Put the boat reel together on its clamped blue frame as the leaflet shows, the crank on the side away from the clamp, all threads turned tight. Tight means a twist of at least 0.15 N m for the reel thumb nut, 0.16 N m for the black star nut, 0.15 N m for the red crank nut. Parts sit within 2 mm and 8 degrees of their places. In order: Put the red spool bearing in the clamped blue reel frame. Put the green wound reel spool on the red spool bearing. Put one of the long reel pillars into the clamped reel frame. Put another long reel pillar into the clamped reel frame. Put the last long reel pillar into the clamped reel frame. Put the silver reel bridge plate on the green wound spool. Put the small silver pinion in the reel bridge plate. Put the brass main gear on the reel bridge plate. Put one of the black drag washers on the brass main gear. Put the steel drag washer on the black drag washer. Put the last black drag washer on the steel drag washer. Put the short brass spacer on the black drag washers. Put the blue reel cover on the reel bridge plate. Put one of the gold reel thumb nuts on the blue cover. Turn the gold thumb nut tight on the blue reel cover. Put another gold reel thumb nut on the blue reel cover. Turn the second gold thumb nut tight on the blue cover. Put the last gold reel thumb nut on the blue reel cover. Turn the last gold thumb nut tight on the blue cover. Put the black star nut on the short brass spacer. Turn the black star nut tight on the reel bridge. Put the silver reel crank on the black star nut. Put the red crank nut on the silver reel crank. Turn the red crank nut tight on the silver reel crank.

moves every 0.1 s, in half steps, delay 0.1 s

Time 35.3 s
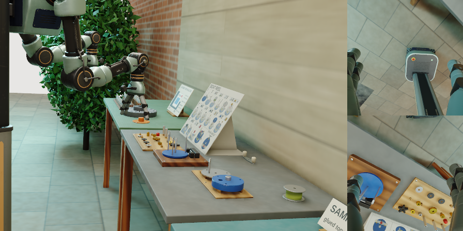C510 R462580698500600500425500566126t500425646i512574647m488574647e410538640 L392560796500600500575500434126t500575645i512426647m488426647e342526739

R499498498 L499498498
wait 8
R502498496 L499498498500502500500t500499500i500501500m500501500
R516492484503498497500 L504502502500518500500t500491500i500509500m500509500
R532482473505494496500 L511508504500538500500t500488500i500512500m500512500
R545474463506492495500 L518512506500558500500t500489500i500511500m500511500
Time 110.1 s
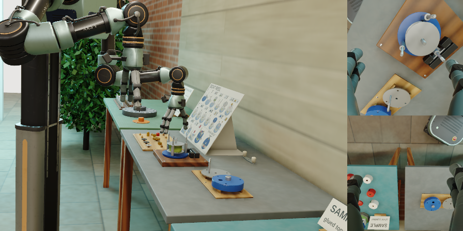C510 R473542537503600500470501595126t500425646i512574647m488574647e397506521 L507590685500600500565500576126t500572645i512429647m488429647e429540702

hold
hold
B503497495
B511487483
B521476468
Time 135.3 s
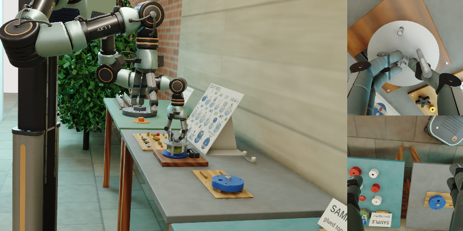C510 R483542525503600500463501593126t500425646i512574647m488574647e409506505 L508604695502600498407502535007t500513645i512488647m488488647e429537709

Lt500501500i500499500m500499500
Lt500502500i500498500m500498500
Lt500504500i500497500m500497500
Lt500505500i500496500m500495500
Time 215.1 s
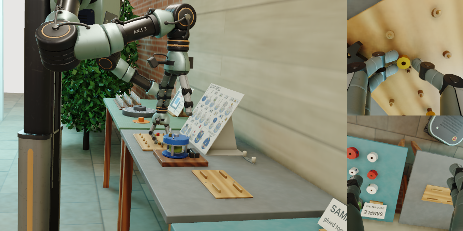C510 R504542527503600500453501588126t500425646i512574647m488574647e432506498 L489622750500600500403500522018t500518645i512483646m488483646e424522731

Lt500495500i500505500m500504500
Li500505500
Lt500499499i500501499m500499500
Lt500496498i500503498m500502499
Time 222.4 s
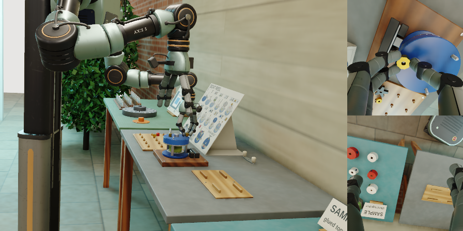C510 R504542527503600500453501588126t500425646i512574647m488574647e432506497 L520597698502600499415501447011t500514645i512486646m488486646e439537701

L498498504500618500500
L498498504500618500500
L499498506500620500500
L499498506500618500500
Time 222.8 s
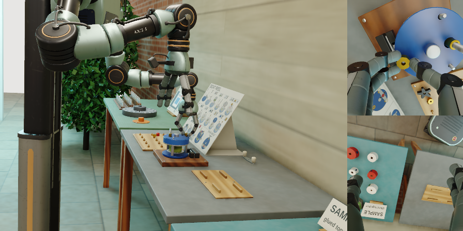C510 R504542527503600500453501588126t500425646i512574647m488574647e432506497 L520597698500600498404501528011t500514645i512486646m488486646e440536701

L501498504500618500500
L500498503500616500500
L500498503500616500500
L501500502500616500500
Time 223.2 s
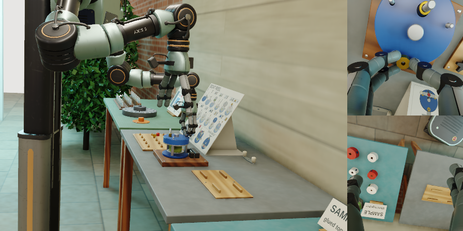C510 R504542527503600500453501588126t500425646i512574647m488574647e432506497 L520597699498600498457501590011t500514645i512486646m488486646e441536701

L501498502500618500500
L501498502500618500500
L500498500500616500500
L500498500499618498500
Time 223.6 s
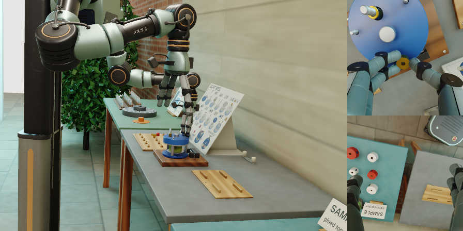C510 R504542527503600500453501588126t500425646i512574647m488574647e432506497 L521597699497600500538501593011t500514645i512486646m488486646e442536700

L500498500499620498500
L499498498502610499500
L497498500502572499500
L498498501500528500500
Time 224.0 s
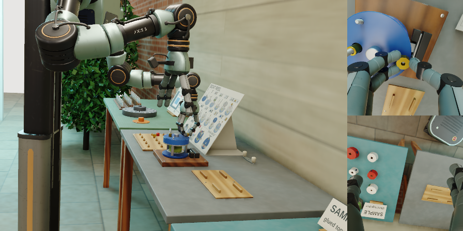C510 R504542527503600500453501588126t500425646i512574647m488574647e432506497 L521597698499600502593501536011t500514645i512486646m488486646e442537699

hold
L498498501500500500500m500506498
Lt500495498i500505498m500504498
L497498503499492498500t500498499i500502499m500502499
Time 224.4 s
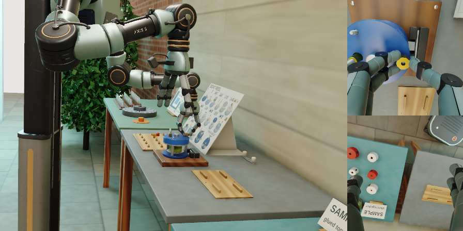C510 R504542527503600500453501588126t500425646i512574647m488574647e432506497 L521597698499600502597501524011t500514645i512486646m488486646e442537698

L495498504496478498500t500501500i500499500m500499500
L495498504496440498500t500502500i500498500m500498500
L495498504499404498500t500502500i500497500m500497500
L495498504500384500500
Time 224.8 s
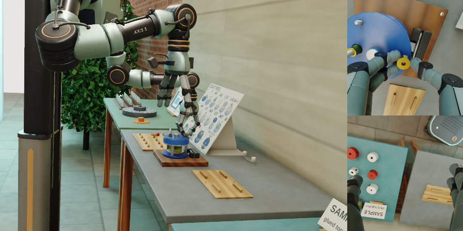C510 R504542527503600500453501588126t500425646i512574647m488574647e432506497 L521597698500600500586500551015t500516645i512485646m488484646e441537700

L497498503500380500500i500499500m500499500
L497498503500376500500t500501500
L497498500500378500500
L496500501500380500500t500501500i500499500
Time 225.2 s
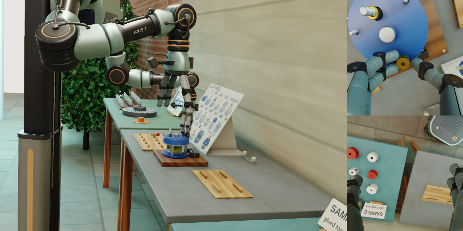C510 R504542527503600500453501588126t500425646i512574647m488574647e432506497 L520597699500600500518500598018t500517645i512483646m488482646e441537700

L496500501500378500500t500501500
L496498501500378500500
L497498500500380500500
L497498500500378500500t500501500
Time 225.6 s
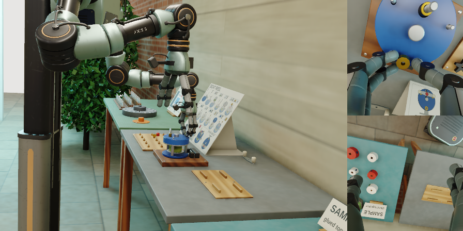C510 R504542527503600500453501588126t500425646i512574647m488574647e432506497 L520597699500600500437500577019t500518645i512482646m488482646e440537700

L499498498500378500500
L497498497500376500500
L497498497500376500500
L497498500502378499500
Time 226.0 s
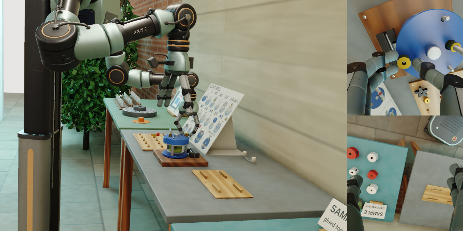C510 R504542527503600500453501588126t500425646i512574647m488574647e432506497 L520597698500600500400500501020t500519645i512482646m488482646e440537700

L498500501502378499500
L500500500500378500500
L499498498500376500500
L500498500500378500500
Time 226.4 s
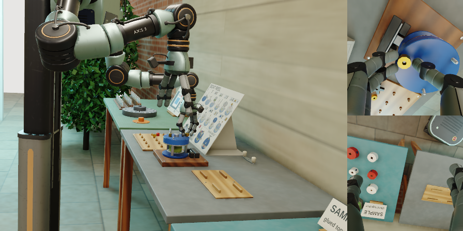C510 R504542527503600500453501588126t500425646i512574647m488574647e432506497 L520597698500600500434500425020t500519645i512482646m488482646e440537699

L500498500499376498500
L500498500499378498500
L500498500500376500500
L500500503500378500500
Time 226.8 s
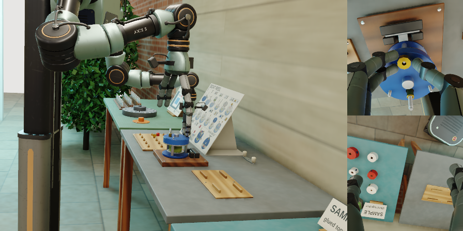C510 R504542527503600500453501588126t500425646i512574647m488574647e432506497 L520597698500600500515500401020t500519645i512482646m488482646e440537700

L500500503500378500500
L500500503500380500500
L500498503500386500500t500497500i500503500m500503500
L498498501500434500500t500496500i500504500m500504500
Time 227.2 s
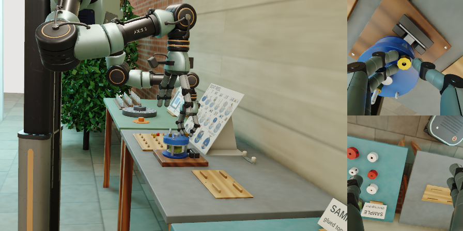C510 R504542527503600500453501588126t500425646i512574647m488574647e432506497 L521597698500600500585500447020t500519645i512482646m488482646e441537700

L498498501500492500500t500496500m500504500
L497498500500554500500t500496500i500504500m500504500
L497498500500596500500t500501500i500504500m500499500
L497498500500616500500t500499500i500499500m500501500
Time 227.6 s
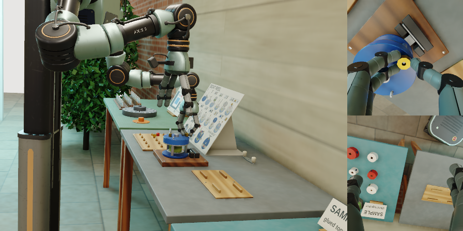C510 R504542527503600500453501588126t500425646i512574647m488574647e432506497 L521597698500600500581500442013t500516646i512485647m488486647e441537700

L496500501500620500500t500496498i500502499m500502499
L496500501500624500500t500492497i500504498m500505498
L496498501500622500500t500490497i500506498m500507498
L496498501500624500500t500491497
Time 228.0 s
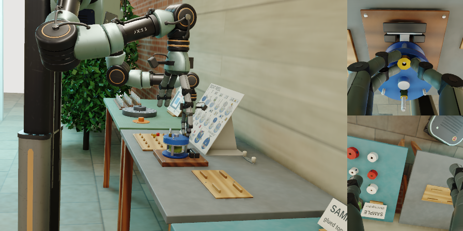C510 R504542527503600500453501588126t500425646i512574647m488574647e432506497 L520597698500600500509500400012t500516645i512486646m488486646e441537699

L494498502499622498500
L495498504499622498500
L495498504500624500500
L497498503500622500500
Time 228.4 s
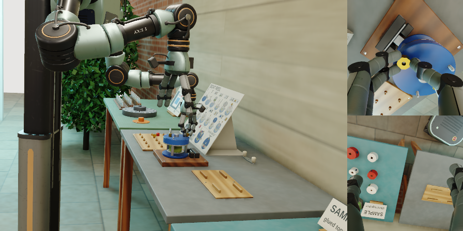C510 R504542527503600500453501588126t500425646i512574647m488574647e432506497 L520597698500600500430500429011t500515645i512486646m488487646e440537700

L498498504500622500500
L498498504500624500500
L498498504500622500500
L498498504500622500500
